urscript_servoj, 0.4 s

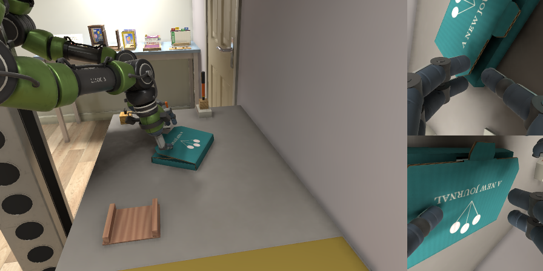R joints -40 -31 112 -11 -76 -13, 301 -56 80, 51 47 -73, 31 69 66, 63, tips 0 -40 145, 12 39 146, -12 40 146. L joints -15 -31 108 22 -73 -19, 309 64 73, 55 -56 -62, -69 10 -71, 11, tips 0 15 146, 12 -13 147, -12 -13 147. Torso joints 778. Base. Camera 111 -755 453, 35 81 -47, 91 -41 -1
servoj([-0.7030, -0.5444, 1.9556, -0.1972, -1.3241, -0.2289]) # right
rq_move(128) # right
set_thumb([0.000, -0.040, 0.145]) # right
set_index([0.012, 0.039, 0.146]) # right
set_middle([-0.012, 0.040, 0.146]) # right
servoj([-0.2537, -0.5495, 1.8767, 0.3775, -1.2724, -0.3330]) # left
rq_move(233) # left
set_thumb([0.000, 0.015, 0.146]) # left
set_index([0.012, -0.013, 0.147]) # left
set_middle([-0.012, -0.013, 0.147]) # left
set_torso([0.778])
set_base([0.000, 0.000, 0.0000])

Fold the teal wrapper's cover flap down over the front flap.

servoj([-0.7015, -0.5451, 1.9528, -0.1968, -1.3220, -0.2296]) # right
rq_move(116) # right
set_thumb([0.000, -0.046, 0.145]) # right
set_index([0.012, 0.040, 0.146]) # right
servoj([-0.5575, -0.5168, 1.9169, 0.1010, -1.3161, -0.1071]) # left
rq_move(234) # left
